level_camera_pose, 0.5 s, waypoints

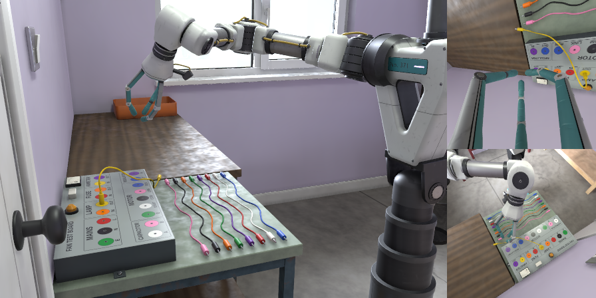R -239 226 1113, -41 84 36, -41 19 -89, 21, tips 0 -16 199, 15 8 199, -15 8 200. Base. Camera 474, 0 29 96, 100 1 0
R440556528459584536459519411021t500500500i500500500m500500500 B500500500

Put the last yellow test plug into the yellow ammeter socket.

R447579551461580545514553416021t500499500
